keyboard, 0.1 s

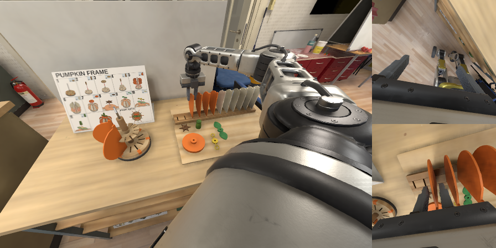R 30 362 556, 0 100 0, 97 0 22, 24. L -345 200 -105, 0 100 0, 67 0 74, 110. Base. Head -48 45. Camera 503, 0 71 71, 100 0 0

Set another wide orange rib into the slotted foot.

R> x24
